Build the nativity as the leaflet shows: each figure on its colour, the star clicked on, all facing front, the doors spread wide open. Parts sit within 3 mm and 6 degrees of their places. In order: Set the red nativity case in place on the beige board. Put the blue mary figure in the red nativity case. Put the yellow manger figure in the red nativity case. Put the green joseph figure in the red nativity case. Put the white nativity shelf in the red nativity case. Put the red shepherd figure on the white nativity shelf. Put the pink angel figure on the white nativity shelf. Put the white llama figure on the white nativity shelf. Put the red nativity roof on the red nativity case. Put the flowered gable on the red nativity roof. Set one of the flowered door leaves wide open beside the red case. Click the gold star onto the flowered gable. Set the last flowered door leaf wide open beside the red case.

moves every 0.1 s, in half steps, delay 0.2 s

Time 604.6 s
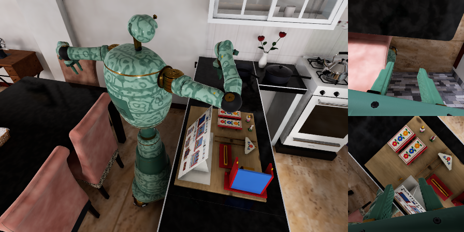C543 R572650491522594525574501433046e560629411 L298704602516599502531493595044e330633544

L432542497499482520500
L463522499500490511500
hold
L497500500
hold
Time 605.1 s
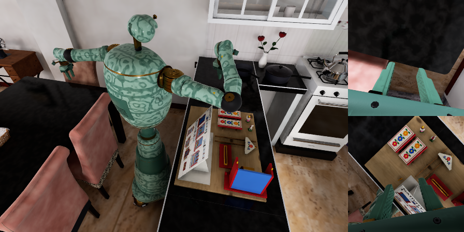C543 R572650491522594525574501433046e560629411 L284713602503600502518497598041e331639550

hold
L499500501
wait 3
B500500499
B500500496
B500500491
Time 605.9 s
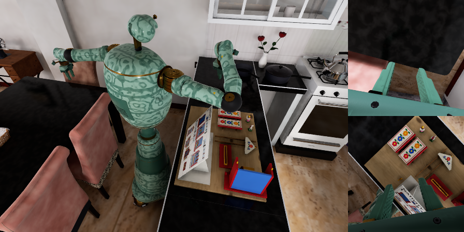C543 R572650491522594525574501433046e560629411 L283713602502600502518497598041e331639551

B500500486
B500500482
B500501477
B500501472
B500501468
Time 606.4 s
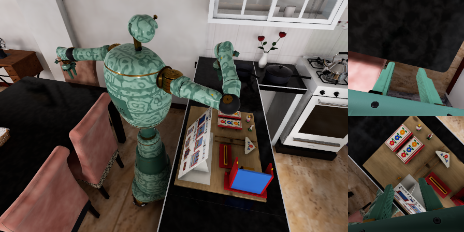C543 R572650485523594524571501430046e555629406 L288713610503600502523497597041e334639557

B500500464
B500500459
B500501455
B500501451
B500501447
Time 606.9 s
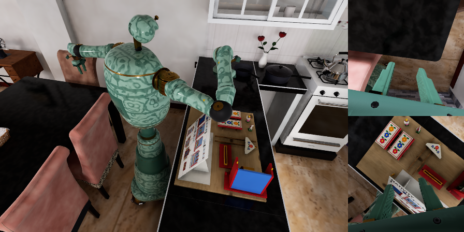C543 R569650469526594521561501421046e541629392 L305713630503600502536497593041e343639573

B500501443
B500501439
B500501435
B500501432
B500502430
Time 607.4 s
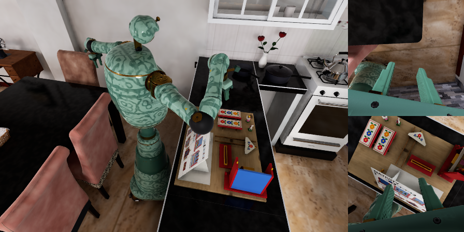C543 R561650446530594515544501410046e516629375 L335713657503600501554497584041e362639594

B500502427
B500501424
B501501421
B501502419
B500502417
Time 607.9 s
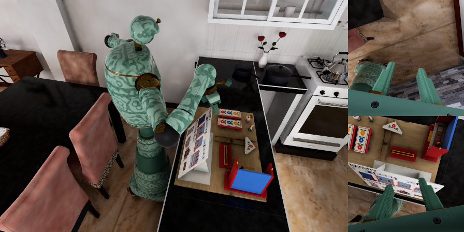C543 R543650419533594507518501402046e481629362 L381713683503600500574497567041e392639615

B500501416
B500501414
B500502413
B500502412
B500501411
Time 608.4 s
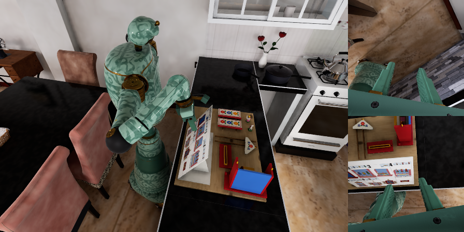C543 R514650394533594496487501401046e437629360 L441713695503600499591497541041e431639627

B500501410
B500502410
B500502411
B501502411
B501502411
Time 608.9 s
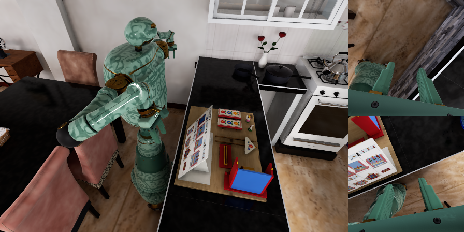C543 R477651379530594486456501410046e393629372 L506713687503600498600497509041e474639627

B500501412
B500501413
B500502414
B500502415
B500501417
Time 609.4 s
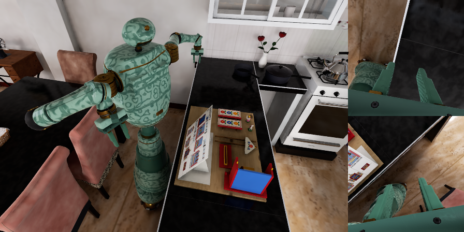C543 R442650376525594478432501427046e363629391 L559713663502600497598497480041e506639617

B500501420
B500501422
B500502424
B500502427
B500501430
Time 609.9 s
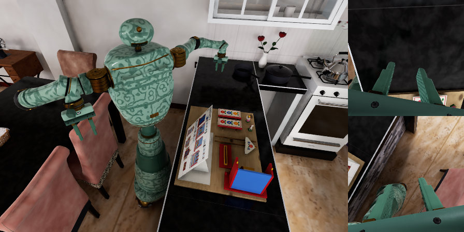C543 R403650386516594471412501453046e331629429 L606713619501600497586497449041e545639590

B501501433
B501501436
B500501440
B500501443
B500501447
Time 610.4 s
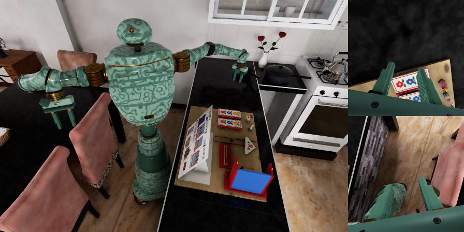C543 R377650401508594468403501476046e318629459 L632713577500600497571497429041e564639564

B500501451
B500501455
B500501459
B500500464
B500500469
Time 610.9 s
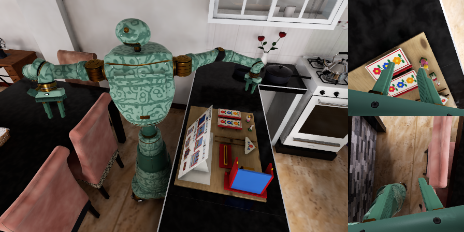C543 R361650416502594467400501495046e313629484 L643713542500600497557497418041e574639543

B500501473
B500501477
B500500482
B500500487
B500500492
